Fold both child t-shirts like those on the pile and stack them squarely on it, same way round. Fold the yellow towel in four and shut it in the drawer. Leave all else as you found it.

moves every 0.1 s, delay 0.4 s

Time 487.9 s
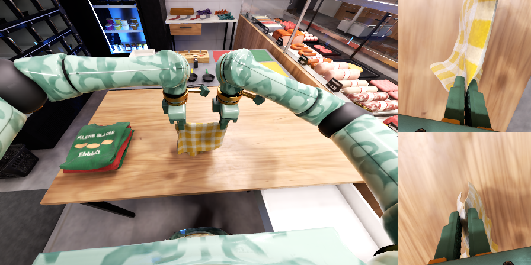C552 R520594332500600505504505400010e586559306 L483593332500600505504505400004e417533301 E496552

B491498494
B477495486
R502498497 L501498497501500500500 B463492477
B453491471
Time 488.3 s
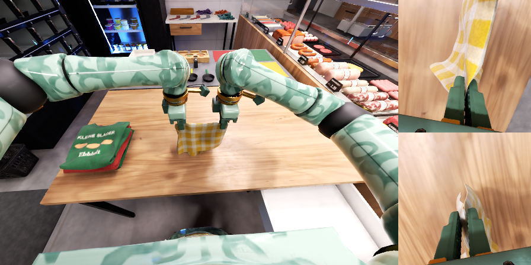C552 R520594332500600505504505400010e586559306 L483593332500600505504505400004e417533301 E496552

L501498497 B446490466
B444489464
B445489465
B449490468
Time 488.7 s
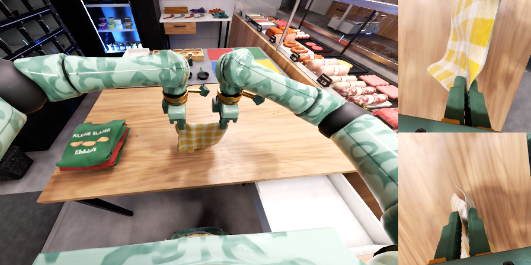C552 R521594332500600505504505400010e586559305 L483593332500600505504505400004e417533300 E496552

B457492473
B469494481
B483496489
B495496493
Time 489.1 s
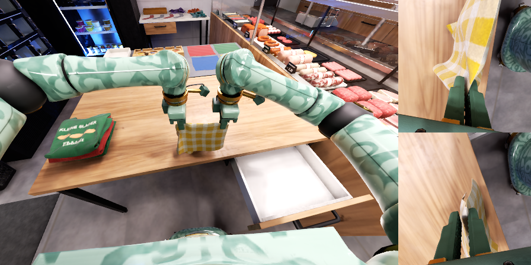C552 R520594332500600505504505400010e586559306 L483593332500600505504505400004e416533301 E496552

B502488485
B504474469
B504461453
B504453442
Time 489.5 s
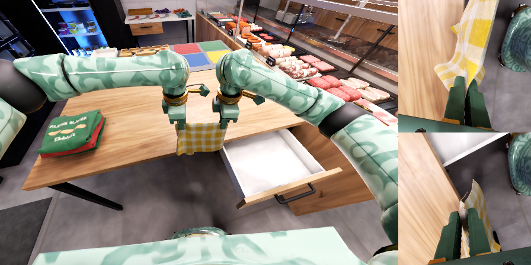C552 R520594333500600506504506400010e586559307 L483593332500600506504506400004e416533302 E496552

B504450439
B504452442
B503460452
B503471464
